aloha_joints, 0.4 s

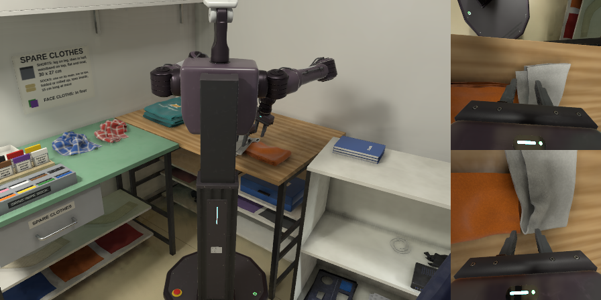R joints 100 56 -121 114 -55 -5 5, 446 -214 880, 13 15 -98, 64 74 20, 38. L joints 95 -19 -111 91 -78 0 159, 324 -109 880, 13 15 -98, 64 75 20, 38. Torso joints 751. Base. Camera -1396 -14 1661, 90 -1 -43, 0 -100 2
[1.656, -0.333, -1.938, 1.590, -1.358, -0.007, 2.781, 0.35, 1.747, 0.984, -2.114, 1.984, -0.967, -0.087, 0.083, 0.35, 0.751, 0.000, 0.000, 0.000]

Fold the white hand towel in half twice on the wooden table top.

[1.789, -0.160, -1.893, 1.740, -1.278, 0.109, 2.746, 0.46, 1.842, 0.814, -2.069, 1.913, -1.135, 0.050, 0.209, 0.45, 0.751, 0.000, 0.000, -0.001]
